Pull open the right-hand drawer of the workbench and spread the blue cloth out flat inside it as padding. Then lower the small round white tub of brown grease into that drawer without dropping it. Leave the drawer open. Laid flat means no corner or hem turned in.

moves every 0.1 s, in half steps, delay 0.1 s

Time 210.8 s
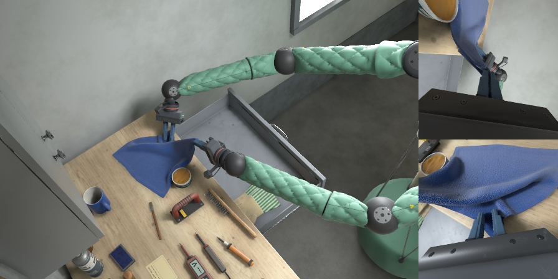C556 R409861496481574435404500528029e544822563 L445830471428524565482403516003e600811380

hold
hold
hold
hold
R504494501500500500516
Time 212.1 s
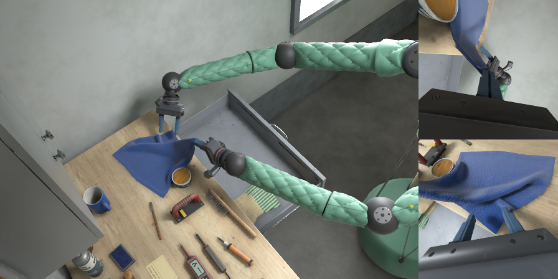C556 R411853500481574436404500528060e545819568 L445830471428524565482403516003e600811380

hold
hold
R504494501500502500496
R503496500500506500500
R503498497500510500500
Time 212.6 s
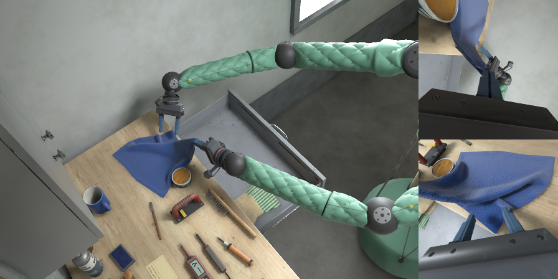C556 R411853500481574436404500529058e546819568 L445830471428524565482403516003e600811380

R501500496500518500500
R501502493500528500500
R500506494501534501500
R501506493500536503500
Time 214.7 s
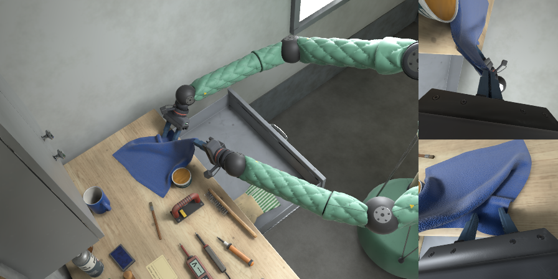C556 R409861496454574451427500569037e551820576 L445830471428524565482403516003e600811380

R503498500500498500490
R504498498500498500490
R504498498500498500490
R504498498500498500490
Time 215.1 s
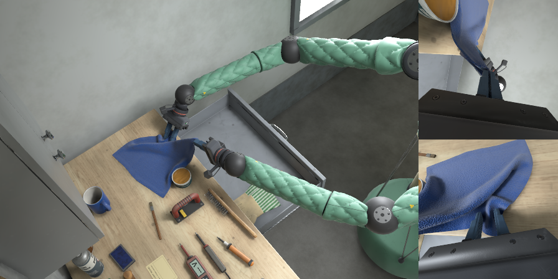C556 R409861496455574450426500567017e551820576 L445830471428524565482403516003e600811380

R504498498500498500492
R503498500501496499492
R503498500
R503498500500498500500
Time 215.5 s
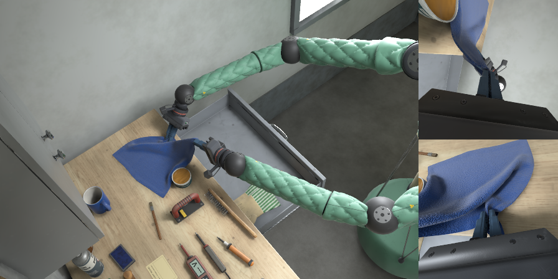C556 R409861496456574449425500566007e550820575 L445830471428524565482403516003e600811380

R506498500501498501500
hold
R504498501500498500500
R503498500
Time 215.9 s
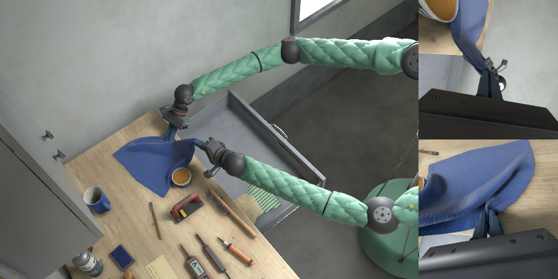C556 R410861496456574449424500565007e551820576 L445830471428524565482403516003e600811380

hold
hold
R504490501500500500495
R506480503e489514476
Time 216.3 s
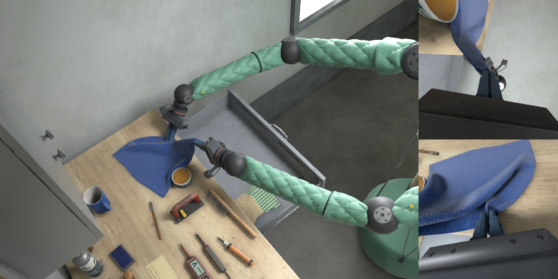C556 R409861496457574449424500564007e551820576 L445830471428524565482403516003e600811380

R506460505 L504488498
R505442510501502499500 L504482498500498503500
R499420521503506500500 L501470499
R497410527503510497500 L500460497502498504500
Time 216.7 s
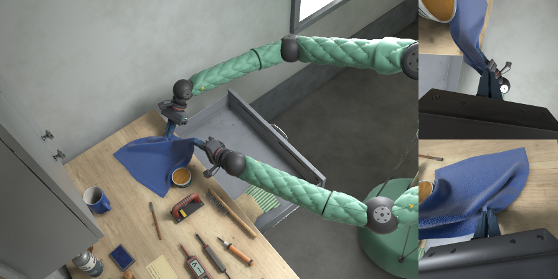C556 R410851498456575450425500566005e550816577 L444828471427524565483403516003e599810380

R493402537503512497500 L497450497504498504500
R490400540504514496500 L494448497504498504500
R490396543506514497500 L491444497504498504500
R491398539503514497500 L493442496503498506500
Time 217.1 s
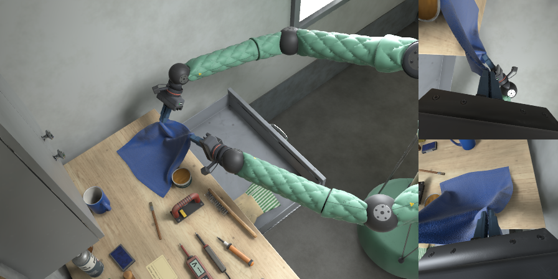C556 R407831506454577456431500572004e549807579 L441819471426520565485402513003e598807381

R493400534503512497500 L496436496503498506500
R493394529503510497500 L498426496
R496392519 L501414496
R499394513 L503406494
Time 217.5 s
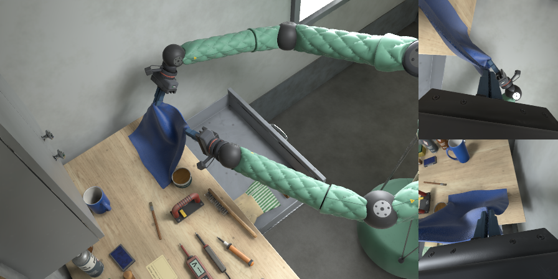C556 R405814511453579460435500576004e547802579 L440808470426518564487402512003e597802381

R499392510 L501402496
R498392511 L503402497
R498396511 L503406497
R500406508 L504414496
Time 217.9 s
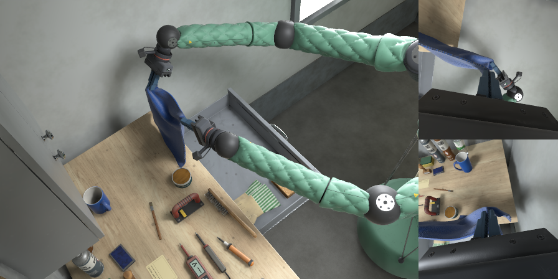C556 R404793514453579460435500576004e543796575 L439790470426518564487402512003e596790379

R500426506 L504432496
R502448504 L506452497
R501474501 L507474498
R503488500 L506484500
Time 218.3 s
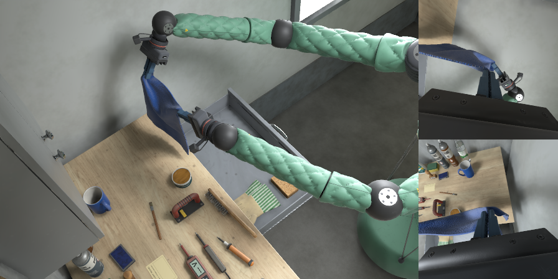C556 R404780515453579460435500576004e540791571 L438779469426518564487402512003e595781379

hold
hold
hold
hold
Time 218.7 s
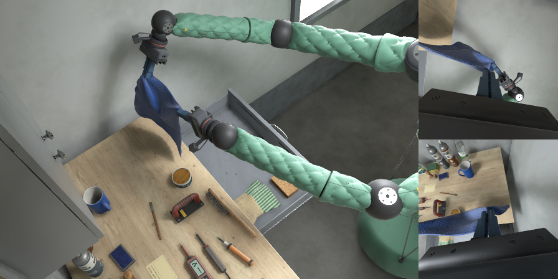C556 R403779515453579460435500576004e539790570 L438778469426518564487402512003e595781379

L510492498
R504496501
hold
hold
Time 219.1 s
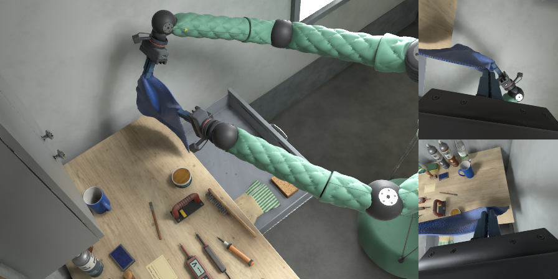C556 R403780515453579460435500576004e539790571 L438778469426518564487402512003e595781379

hold
hold
hold
hold
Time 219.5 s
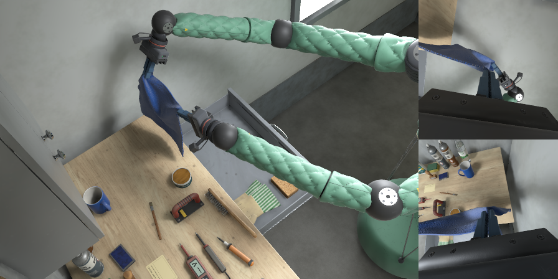C556 R403780515453579460435500576004e539790571 L438778469426518564487402512003e595781379

hold
hold
hold
hold
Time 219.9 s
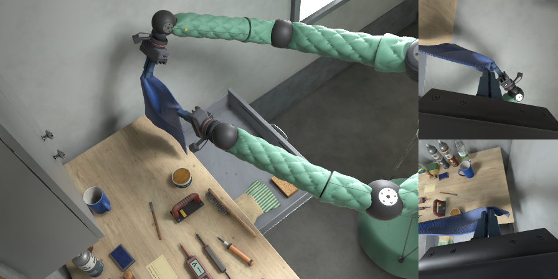C556 R403780515453579460435500576004e539790571 L438778469426518564487402512003e595781379

hold
hold
hold
hold
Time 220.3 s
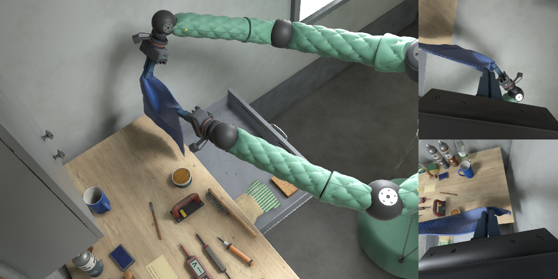C556 R403780515453579460435500576004e539790571 L438778469426518564487402512003e595781379

hold
hold
hold
hold
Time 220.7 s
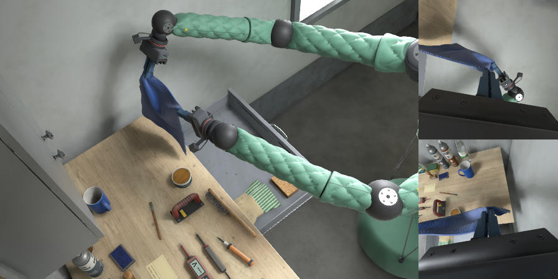C556 R403780515453579460435500576004e539790571 L438778469426518564487402512003e595781379

hold
hold
hold
hold
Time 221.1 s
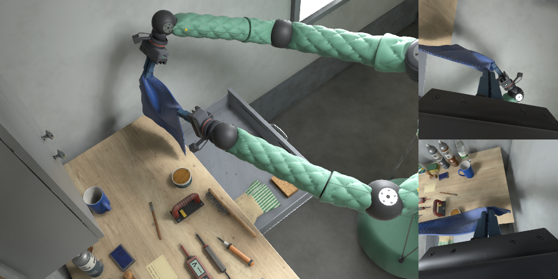C556 R403780515453579460435500576004e539790571 L438778469426518564487402512003e595781379

hold
hold
hold
hold
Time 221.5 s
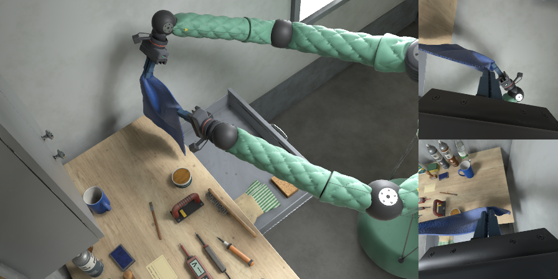C556 R403780515453579460435500576004e539790571 L438778469426518564487402512003e595781379

hold
hold
hold
hold
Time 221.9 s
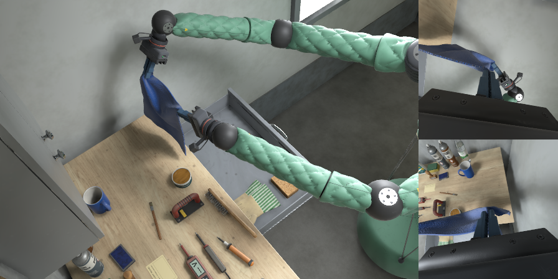C556 R403780515453579460435500576004e539790571 L438778469426518564487402512003e595781379

hold
hold
hold
hold
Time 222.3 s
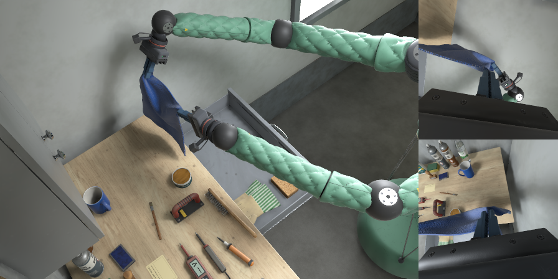C556 R403780515453579460435500576004e539790571 L438778469426518564487402512003e595781379

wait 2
R513496495 L515494495
R524498492 L525496491499502499500
R541500486 L542498482497504497500
R553502481 L556500478496504496500
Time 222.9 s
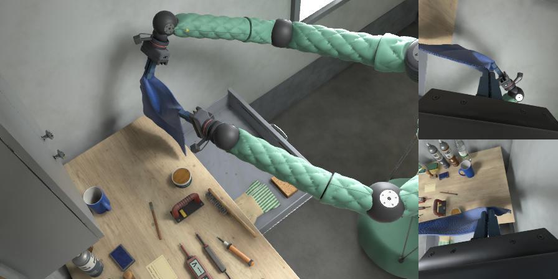C556 R406780514453579460436500576004e542791574 L441779468426519565486402513003e596780373

R561502475 L564502475496504496500
R564504475e518518522 L567502475496506496500
R564506475 L567504475494506495500
R563508477 L566506476494506495500
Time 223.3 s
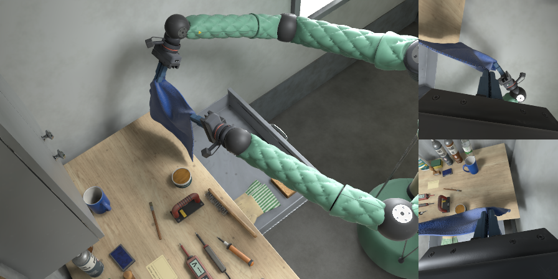C556 R417781509453579461436499577004e546792581 L451780464429522566484403515003e600776360

R561508475 L563508477494506495500
R559512475 L560516477494506495500
R543530480 L546530480496504496500
R528550485 L531548485
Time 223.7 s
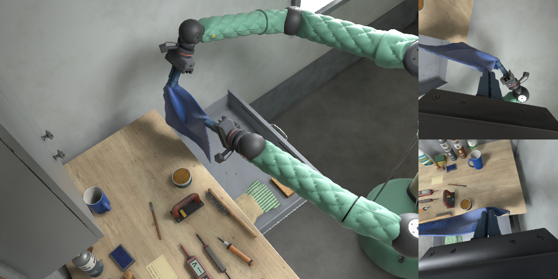C556 R430785504453579461436500577004e554790591 L464784458432528568481404520003e606771345

R511568491 L512568490499502499500
R500582492 L501582493
R491584492 L494584495
R490578490 L493578493
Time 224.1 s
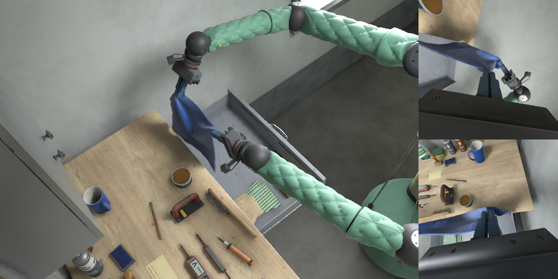C556 R431800501453579460435500576004e556792594 L466799456434529569480404521003e607783345

R487568488 L493570490
R484562485 L492562488
R480558481 L491556486
R478558480 L490554488
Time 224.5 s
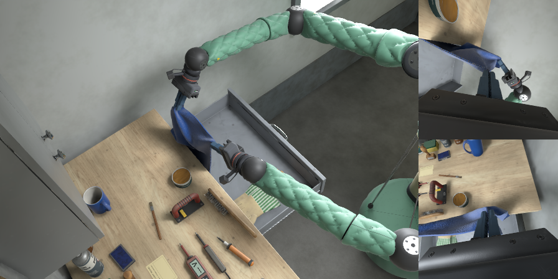C556 R427815499453579460435500576004e555797591 L463814454434529569480404521003e607796347

R480556484 L491556492
R490556490501502499500 L499554499499500499500
R510556507504500496500 L516554509497502497500
R532556522508500494500 L536554523494504497500
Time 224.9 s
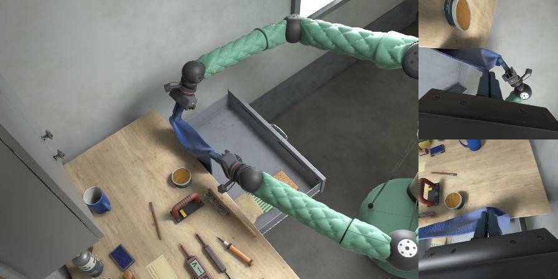C556 R423827496454579461436500577004e553802588 L461825452434530569480404521003e608804350

R549558535511500491500 L552554535494506497500
R561562543512498487500 L561558543493508496500e505538515
R564562546511498485500 L564558546493508496500e502534515
R561562546511498485500 L561558546493508493500e498522517
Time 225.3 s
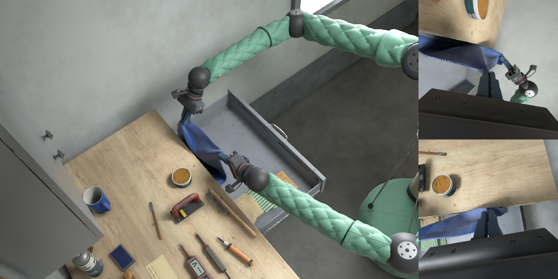C556 R433841503460585467435499576004e560796596 L471839460438534571478406526003e610808348

R564564546512498487500 L564560546493508493500
R563562547512498487500 L565560547493508493500
R565560547512500487500 L565558547493508496500
R565562547514500485500 L565558547493508496500
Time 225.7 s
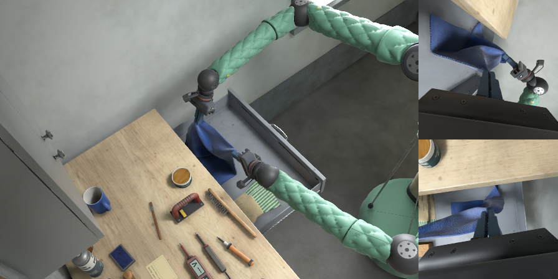C556 R444854511468591472433499575004e564790601 L482851468443539572476408531003e610807347

R565562547514498485500 L565560547493508496500
R563562547512498484500 L564558546491508495500
R564562546511498485500 L565560547493510493500
R564562546512498487500 L565556547493510493500
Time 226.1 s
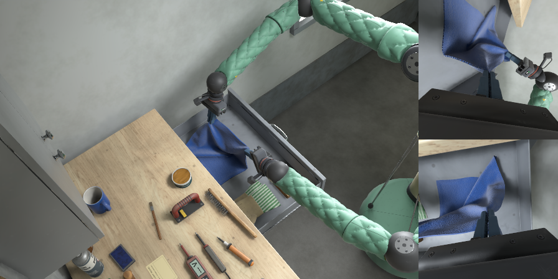C556 R456867521478596481433499574004e568783606 L494864478448544573475410537003e608806349

R565562547512498487500 L570562548493508496500
R564560546512498487500 L567556546493508496500e494526530
R562558544512498487500 L565556544493508496500e498542531
R558556540512498487500 L561554540494508495500e505562530
